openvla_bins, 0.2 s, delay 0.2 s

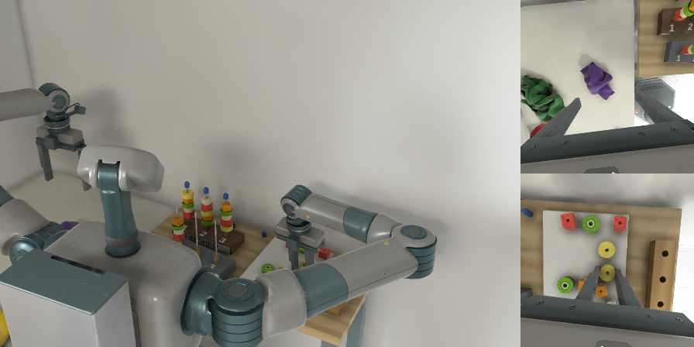R 120 277 1683, 9 79 61, 83 28 -48, 36. L -563 21 1720, -1 87 49, 92 20 -35, 128. Base. Camera 1090, 1 -87 -49

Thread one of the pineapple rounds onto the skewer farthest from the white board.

111 98 117 128 128 128 66 128 128 128 128 128 128 255 128 128 128
